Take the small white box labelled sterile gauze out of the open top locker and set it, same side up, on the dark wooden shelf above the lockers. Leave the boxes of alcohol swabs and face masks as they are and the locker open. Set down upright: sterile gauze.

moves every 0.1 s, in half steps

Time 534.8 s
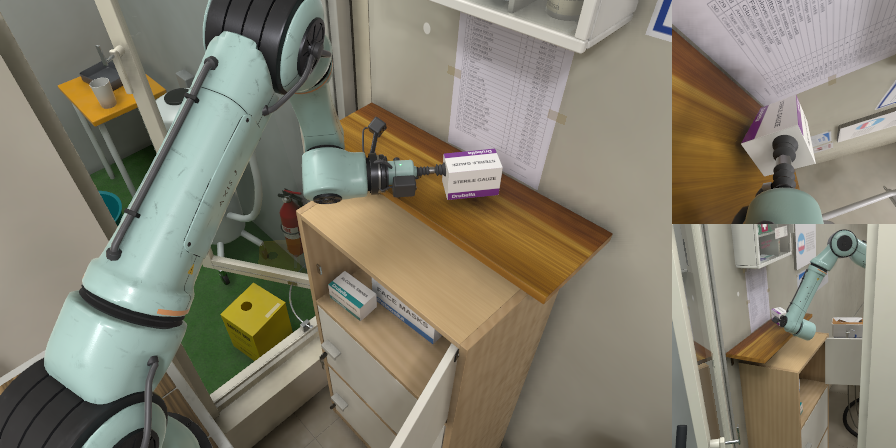C545 R535641418600503503504402483000e478556375

hold
hold
R500514496
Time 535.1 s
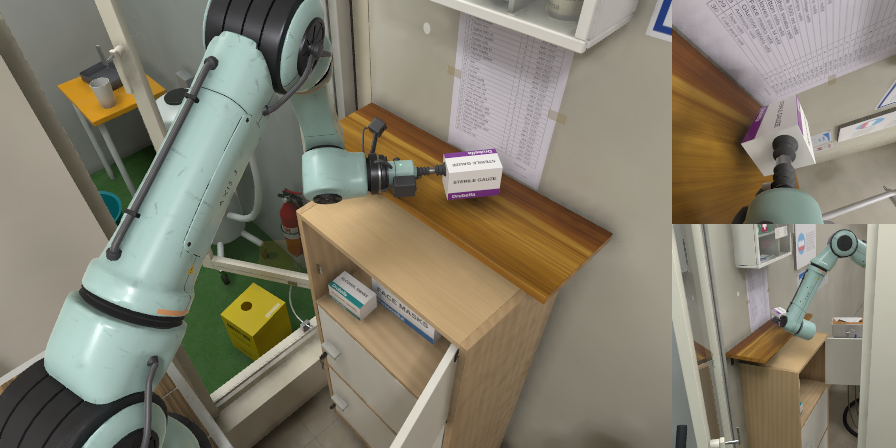C545 R535641417600503503504402483000e478556375

R500526496
R501524498
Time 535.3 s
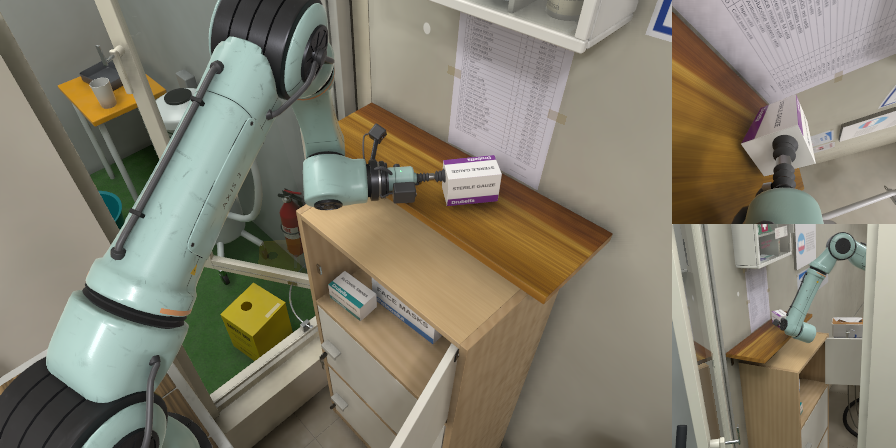C545 R535645417600503503504402483000e479559377

R501514498
R499508497
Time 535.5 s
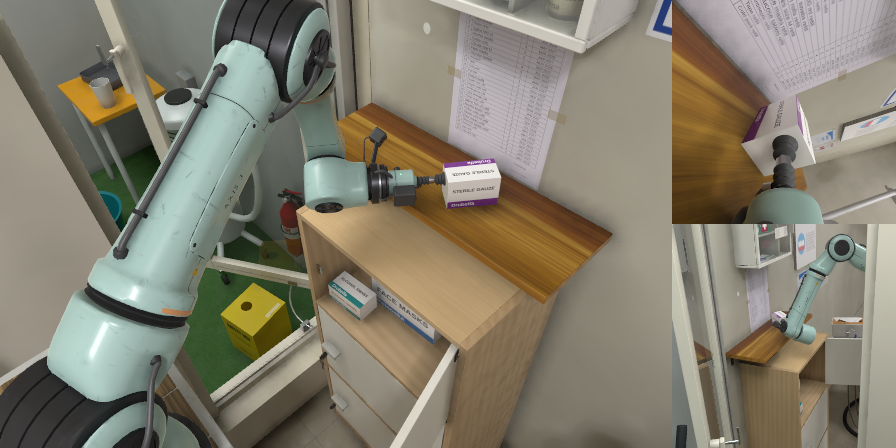C545 R535646417600503503504402483000e479560377

R499502497
hold
hold
